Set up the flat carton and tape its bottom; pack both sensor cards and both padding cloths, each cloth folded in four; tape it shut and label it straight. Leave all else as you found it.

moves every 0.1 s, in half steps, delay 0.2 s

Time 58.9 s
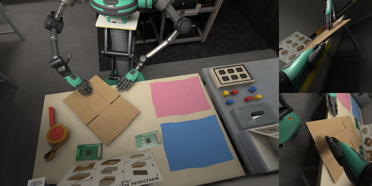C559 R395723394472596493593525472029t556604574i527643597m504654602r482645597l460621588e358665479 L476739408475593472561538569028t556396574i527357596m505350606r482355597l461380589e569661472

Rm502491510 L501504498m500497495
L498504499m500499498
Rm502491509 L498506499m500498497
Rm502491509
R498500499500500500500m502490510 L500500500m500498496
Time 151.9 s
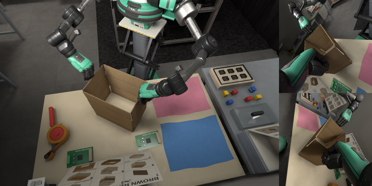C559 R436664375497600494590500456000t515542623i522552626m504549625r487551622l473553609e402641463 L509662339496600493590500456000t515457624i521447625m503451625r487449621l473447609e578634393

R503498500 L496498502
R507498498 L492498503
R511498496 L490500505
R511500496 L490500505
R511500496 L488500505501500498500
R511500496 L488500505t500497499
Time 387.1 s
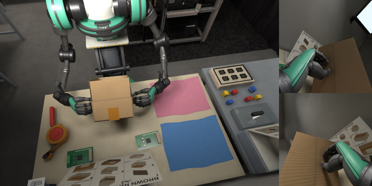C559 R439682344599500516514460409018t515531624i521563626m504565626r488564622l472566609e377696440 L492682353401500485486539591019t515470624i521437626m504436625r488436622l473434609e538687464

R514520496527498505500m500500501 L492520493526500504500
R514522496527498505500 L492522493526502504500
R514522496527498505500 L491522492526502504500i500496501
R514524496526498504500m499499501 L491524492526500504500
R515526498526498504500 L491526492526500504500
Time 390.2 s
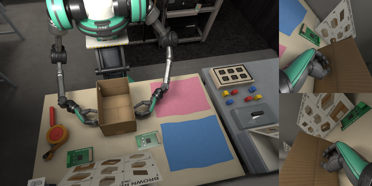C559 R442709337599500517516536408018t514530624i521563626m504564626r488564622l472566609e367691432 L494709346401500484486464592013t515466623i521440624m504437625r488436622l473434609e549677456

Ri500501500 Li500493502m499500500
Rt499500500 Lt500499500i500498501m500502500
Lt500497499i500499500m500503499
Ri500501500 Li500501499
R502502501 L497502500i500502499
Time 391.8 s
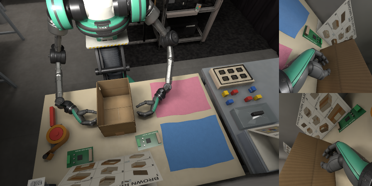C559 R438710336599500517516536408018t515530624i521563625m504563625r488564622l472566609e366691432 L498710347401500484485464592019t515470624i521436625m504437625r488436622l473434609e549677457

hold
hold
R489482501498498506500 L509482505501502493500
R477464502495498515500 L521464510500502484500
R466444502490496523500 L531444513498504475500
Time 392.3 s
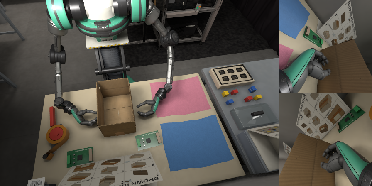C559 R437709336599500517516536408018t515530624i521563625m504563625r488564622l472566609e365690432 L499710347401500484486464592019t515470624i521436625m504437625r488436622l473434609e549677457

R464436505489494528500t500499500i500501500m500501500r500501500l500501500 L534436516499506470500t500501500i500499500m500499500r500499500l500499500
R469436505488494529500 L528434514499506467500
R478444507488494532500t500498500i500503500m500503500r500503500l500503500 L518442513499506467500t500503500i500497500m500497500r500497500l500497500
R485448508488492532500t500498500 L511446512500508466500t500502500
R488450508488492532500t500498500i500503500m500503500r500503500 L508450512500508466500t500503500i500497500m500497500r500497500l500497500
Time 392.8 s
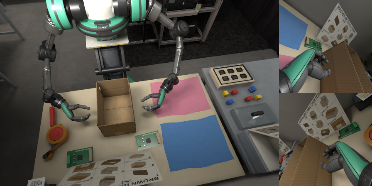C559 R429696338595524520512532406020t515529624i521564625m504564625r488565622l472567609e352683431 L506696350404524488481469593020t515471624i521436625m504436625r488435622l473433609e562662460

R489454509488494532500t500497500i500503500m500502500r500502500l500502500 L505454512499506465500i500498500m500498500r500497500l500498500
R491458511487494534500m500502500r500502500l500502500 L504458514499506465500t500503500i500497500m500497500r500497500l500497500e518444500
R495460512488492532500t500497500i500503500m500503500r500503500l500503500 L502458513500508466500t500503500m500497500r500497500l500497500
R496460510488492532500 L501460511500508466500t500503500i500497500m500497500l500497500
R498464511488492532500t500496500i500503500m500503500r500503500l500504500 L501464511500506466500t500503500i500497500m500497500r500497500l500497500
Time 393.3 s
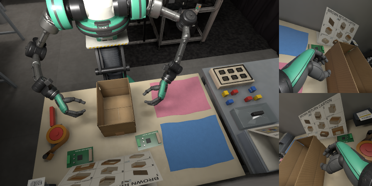C559 R426685340582553521509524403028t515525624i521568625m504568625r488569622l472571609e342673426 L508686354415553493477476594029t515475624i521431625m504431625r488431622l473429609e569645461

R498464514488494532500t500497500 L499466513499506465500t500503500
R498466514488494532500t500496500i500504500m500504500r500503500l500504500 L497466513499508465500t500504500i500497500m500497500r500497500l500497500
R500468516488492532500r500503500 L494468513500508466500
R501472517488492532500i500502500 L491470513500506466500
R502472515488494532500 L488472514500506466500
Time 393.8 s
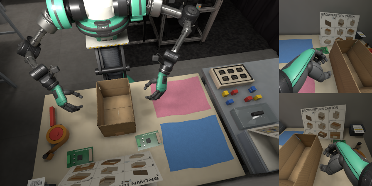C559 R424677343562576518509516402037t515521624i521573625m504573625r488573622l472576609e338665420 L509678358436576497476484596038t515479624i521427625m504427625r488427622l473425609e571639460

R502474515488494532500 L487472515500508466500
R503474518488492532500 L485472514500508466500
R503476521488492532500 L481474515500506466500
R504478522488494532500 L480478517499506465500
R506480521488494532500 L477480517499508465500
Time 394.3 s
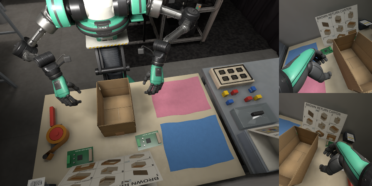C559 R424671348536592512511509401039t515520624i521574625m504574625r488575622l472577609e339659413 L507671362462592500478491597040t515481624i521426625m504426625r488426622l473424609e570638455

R506480521488494532500 L476480516500508466500
R506484521489494531500 L477482514501506469500
R506486518490494526500 L480486514500504473500
R504490514493496520500 L484490512500504479500
R504494511494496513500 L488492508502502486500
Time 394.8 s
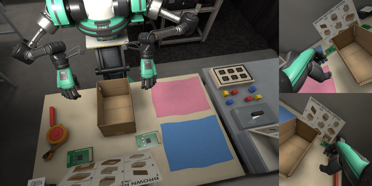C559 R424667352508600503515502401039t515520624i521574625m504574625r488575622l472577609e344656405 L503667366491600500482499598040t515481624i521426625m504426625r488426622l473424609e567639445

R502498507498498506500 L493496505501502493500
hold
hold
R500498500
hold
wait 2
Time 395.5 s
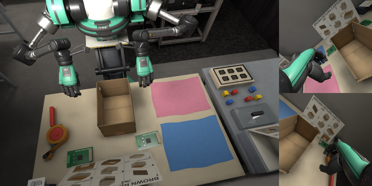C559 R424666354500600500517500401039t515520624i521574625m504574625r488575622l472577609e346655402 L501666367500600500483500599040t515481624i521426625m504426625r488426622l473424609e565639440

L500502500
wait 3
B500501500
B499505500
B497512500
B496518500
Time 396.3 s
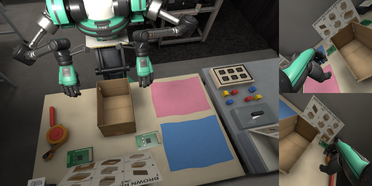C559 R424666354500600500517500401039t515520624i521574625m504574625r488575622l472577609e346655402 L501666367500600500483500599040t515481624i521426625m504426625r488426622l473424609e565639440

B495524500
B494530500
B493535500
B492540500
B491544500
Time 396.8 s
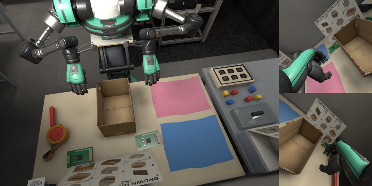C559 R434666358501600500517500401039t515520624i521574625m504574625r488575622l472577609e356655406 L510666371500600500483500599040t515481624i521426625m504426625r488426622l473424609e575639444

B490548500
B490551500
B489555500
B489556500
B488557500
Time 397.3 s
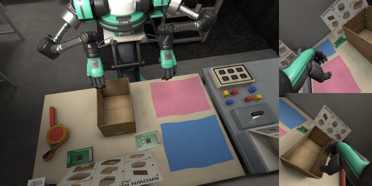C559 R456666367501600500517500401039t515520624i521574625m504574625r488575622l472577609e378655414 L533666380500600500483500599040t515481624i521426625m504426625r488426622l473424609e597639453

B488557500
B488557500
B489556500
B489554500
B490552500
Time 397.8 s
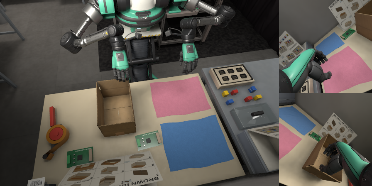C559 R484666378500600500517500401039t515520624i521574625m504574625r488575622l472577609e406655425 L561666391500600500483500599040t515481624i521426625m504426625r488426622l473424609e625639464

B490549500
B491545500
B492540500
B493535500
B494530500
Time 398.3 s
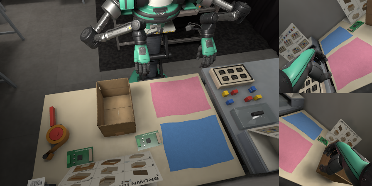C559 R509666387500600500517500401039t515520624i521574625m504574625r488575622l472577609e431655435 L586666401499600500483500599040t515481624i521426625m504426625r488426622l473424609e650639473

R496500499500500500500 B495524500
B496518500
B497512500
B499506500
hold
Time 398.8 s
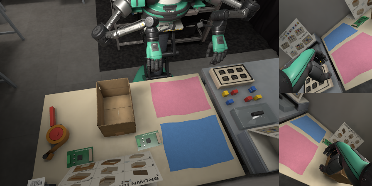C559 R523666393500600500517500401039t515520624i521574625m504574625r488575622l472577609e445655440 L600666406499600500483500599040t515481624i521426625m504426625r488426622l473424609e664639479

R497502497
hold
hold
R503498503
hold
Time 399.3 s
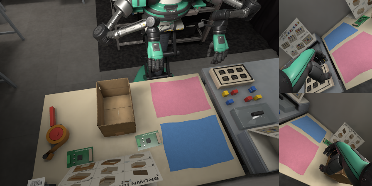C559 R524666393500600500517500401039t515520624i521574625m504574625r488575622l472577609e446655441 L601666406500600500483500599040t515481624i521426625m504426625r488426622l473424609e665639479

hold
hold
R502514504 L497514503
R503532508 L496532507
R505550512 L495550509
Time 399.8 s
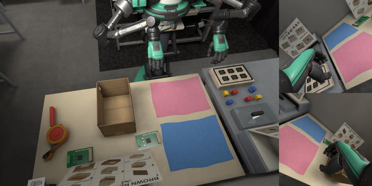C559 R524666393500600500517500401039t515520624i521574625m504574625r488575622l472577609e447655441 L601666406500600500483500599040t515481624i521426625m504426625r488426622l473424609e665639479

R507562514 L494562510
R507568514 L491568511
R506568511 L491568511
R506568511 L494568510
R504570511 L495568509
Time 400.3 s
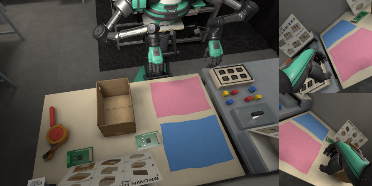C559 R526679396500600500517500401039t515520624i521574625m504574625r488575622l472577609e444659446 L600679409500600500483500599040t515481624i521426625m504426625r488426622l473424609e665644482

R502568510 L495568509
R503568508 L496568507e496516507
R502568507 L498570506500500497500
R500570506 L499568504
R499570504e497510516 L498568506500500500500
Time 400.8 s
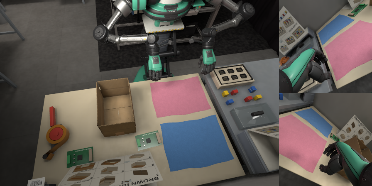C559 R527697399500600500517500401039t515520624i521574625m504574625r488575622l472577609e443664452 L598697411499600500483500599040t515481624i521426625m504426625r488426622l473424609e664649485

R499568504 L500568506
R499560502 L500562506
R500554503 L499554504
R500540503 L500542503
R499528502 L500528500
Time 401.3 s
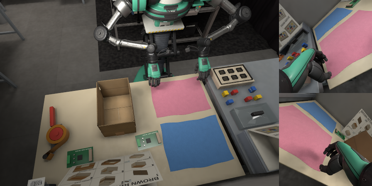C559 R527714400500600500517500401039t515520624i521574625m504574625r488575622l472577609e442667456 L598714412500600500483500599040t515481624i521426625m504426625r488426622l473424609e663655487

R498514499499500502500 L500514500
L500504500
hold
hold
hold
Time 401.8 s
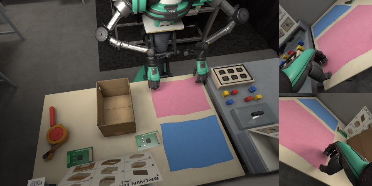C559 R527721400500600500517500401039t515520624i521574625m504574625r488575622l472577609e443669458 L598721412500600500483500599040t515481624i521426625m504426625r488426622l473424609e661657487

hold
L500498500
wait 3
R500504500 L500502500
R500510500 L500510500
R502514501 L500516500
R500516500 L500518500
R499514502 L500516500
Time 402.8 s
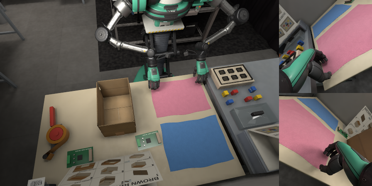C559 R527722400500600500517500401039t515520624i521574625m504574625r488575622l472577609e443670458 L598722412500600500483500599040t515481624i521426625m504426625r488426622l473424609e661658487

R499510502 L499512502
R500508500 L499508502
R501508498 L500510503
R501506498 Lt501500500
R500508500t501500500 L502508501
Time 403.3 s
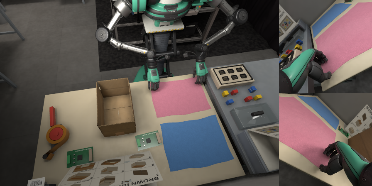C559 R527725400500600500517500401039t514520624i521574625m504574625r488575622l472577609e444670459 L598724412500600499483501599039t514481624i521427625m504426625r488426622l473424609e661659487

Lt501500501
Li500500501
R498506499t502500500 Lm500499501
R498506499500500500500 L500508500
L500506500i500499500
hold
Rt502500501
hold
Rt503501501 L502508501m500499500
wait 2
Lt501500500
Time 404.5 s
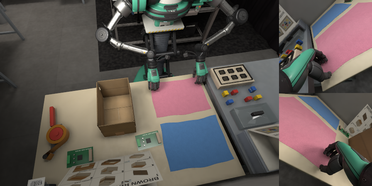C559 R527725400500600500517500401039t515520625i521574625m504574625r488575622l472577609e444671458 L598724412500600500483500599039t515480625i521426626m504426625r488426622l473424609e661659487

R500506500496500499500 L500508500498500499500
R500506500493500499500t503500500 Lt502501499
R500508500493500499500 L502508501497500500500
R500508500 L502508501497500500500
hold
Lt501501501m500501500
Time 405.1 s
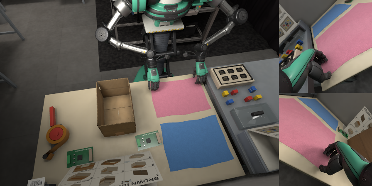C559 R527725400501600497517497402040t515519625i521574625m504574625r488575622l472577609e443670459 L598724412500600498483502599040t515480624i521426626m504426625r488426622l473424609e661659488

R500508500t503501500
L500508500
hold
Rt503502500 Lt502501501
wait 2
Rt502501500
R500506500504500501500 L501508498503500500500
R501506498509500502500 L501508498504500501500
R501506496511502502500 L501508498504500501500t502502501
R500506497509502502500t501500500 L502508501504500501500m500499500
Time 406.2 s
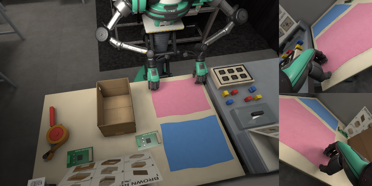C559 R527725400500600498517498402038t516521624i521574625m504574625r488575622l472577609e443670459 L598724412500600499483501599039t515480624i521426626m504426625r488426622l473424609e661659488

R500506500504500501500
Rt498499500 Lt501501500
R499508502m500500501
Lt500500499
Ri500501501
Lt499500499
